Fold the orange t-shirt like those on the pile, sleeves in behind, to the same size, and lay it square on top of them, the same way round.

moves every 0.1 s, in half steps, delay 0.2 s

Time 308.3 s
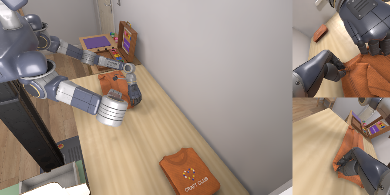C542 R450698440499600502468498595000t514538625i522552626m504555626r487548622l472549610e473605351 L484698451499600500467500595001t515467624i521451625m504451626r487453622l472451609e407646507

R499484496 L500484498
R500492498498500500500 L500490498
hold
hold
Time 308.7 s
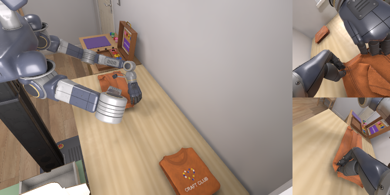C542 R451694439500600500468500595000t514538626i522551626m504554626r487548622l472549610e473602350 L484694451500600500467500595001t515467624i521451625m504451626r487453622l472451609e408645507

hold
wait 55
R499498496 L499500496
R501498490 L501500490
R503498481 L503498481
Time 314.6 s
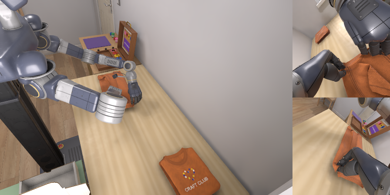C542 R451694439500600500468500595000t514538626i522551626m504554626r487548622l472549610e472602350 L484694450500600500467500595001t515467624i521451625m504451626r487453622l472451609e408645506

R506500473e486504474 L506498475
R507500467e483500464 L509498468
R511500462 L513498462
R512498460 L512498458
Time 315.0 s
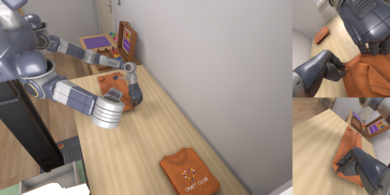C542 R453694433500600500468500595000t514538626i522551626m504554626r487548622l472549610e469603343 L486694445499600500467500595001t515467624i521451625m504451626r487453622l472451609e411644503

R514498458 L514496456
R514500456 L514498456
R514500456 L514500458
R512498460e471502468 L512500460
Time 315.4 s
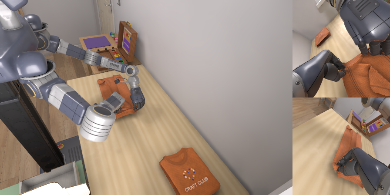C542 R456694423500600500468500595000t514538626i522551626m504554626r487548622l472549610e462605332 L490694435499600500467500595001t515467624i521451625m504451626r487453622l472451609e416642496

R511498462 L511498462
R509500466 L509498468
R508500473 L508498473
R505498481 L505498481
